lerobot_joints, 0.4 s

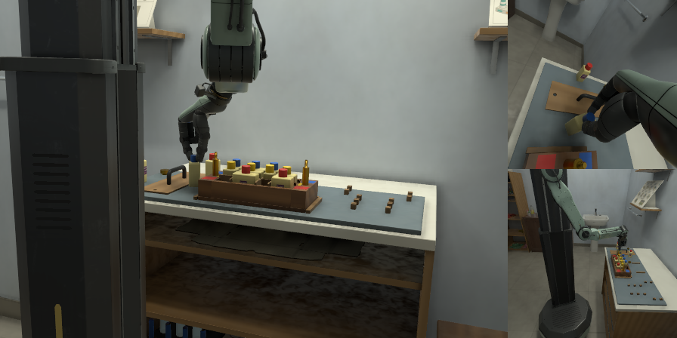R joints -91 21 72 27 -67 -50, -34 596 108, 0 0 -100, -72 69 0, 6, tips 20 37 149, 21 71 150, 8 53 85, -13 48 75. Torso joints 808. Base. Camera 113 -706 327, 1 98 -19, 100 0 3
{"j1.pos": -91.3, "j2.pos": 21.0, "j3.pos": 72.2, "j4.pos": 27.3, "j5.pos": -67.3, "j6.pos": -49.5, "grip.pos": 5, "thumb_x.pos": 19.5, "thumb_y.pos": 37.1, "thumb_z.pos": 148.5, "index_x.pos": 21.3, "index_y.pos": 71.2, "index_z.pos": 149.6, "middle_x.pos": 8.2, "middle_y.pos": 53.0, "middle_z.pos": 84.8, "ring_x.pos": -13.5, "ring_y.pos": 48.4, "ring_z.pos": 75.2, "t1.pos": 808.3, "forward.pos": 0.0, "left.pos": 0.0, "turn_left.pos": 0.0}

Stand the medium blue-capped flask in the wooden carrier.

{"j1.pos": -90.7, "j2.pos": 19.7, "j3.pos": 87.9, "j4.pos": 22.7, "j5.pos": -78.2, "j6.pos": -37.5, "grip.pos": 0, "thumb_x.pos": 20.5, "thumb_y.pos": 48.9, "thumb_z.pos": 145.6, "index_x.pos": 23.7, "index_y.pos": 59.3, "index_z.pos": 145.8, "middle_x.pos": 8.3, "middle_y.pos": 53.1, "middle_z.pos": 79.1, "ring_x.pos": -13.5, "ring_y.pos": 49.4, "ring_z.pos": 70.1, "t1.pos": 808.4, "forward.pos": 0.0, "left.pos": 0.0, "turn_left.pos": 0.0}
